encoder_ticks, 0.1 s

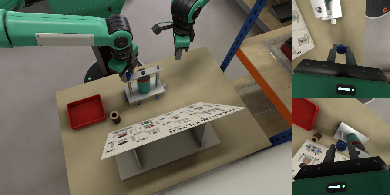R joints 113 11 -108 103 -70 73 45, 493 46 174, 0 0 -100, -65 76 0, 36. L joints 119 58 -117 126 -79 80 133, 463 268 168, 1 0 -100, -94 33 -1, 26. Torso joints 594. Base. Camera 888 -3 745, -44 13 -89, 34 94 -3
3334,2175,822,3215,1247,2882,2555,36,3406,2713,716,3476,1144,2958,3565,26,594,0,0,2048

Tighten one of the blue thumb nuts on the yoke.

3308,2182,851,3214,1225,2910,2222,36,3456,2716,728,3476,1200,2993,3588,1,594,0,0,2048
